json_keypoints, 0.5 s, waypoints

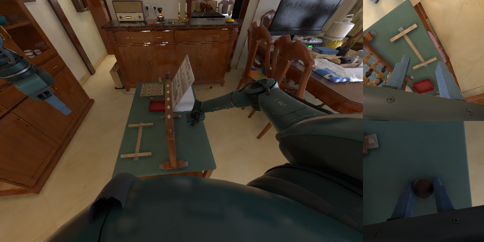R 575 -328 29, 36 -10 -93, -24 -97 1, 30. L 539 208 382, 6 -11 -99, 88 48 0, 44. Base. Head -24 48. Camera 101 -32 650, 61 -27 -74, -40 -91 0
{"right": {"points": [532.0, -316.4, 140.3, 581.4, -304.4, 28.8, 569.2, -352.5, 29.3]}, "left": {"points": [531.8, 220.9, 501.3, 566.9, 222.7, 382.2, 510.9, 192.3, 382.3]}, "base": [0.0, 0.0, 0.000], "head": [-0.416, 0.836]}

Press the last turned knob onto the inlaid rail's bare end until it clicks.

{"right": {"points": [528.3, -318.3, 182.7, 575.8, -309.1, 71.5, 569.7, -343.6, 71.5]}, "left": {"points": [532.3, 221.4, 501.1, 567.2, 223.0, 382.0, 511.1, 192.6, 382.2]}, "base": [0.0, 0.2, 0.000], "head": [-0.414, 0.836]}
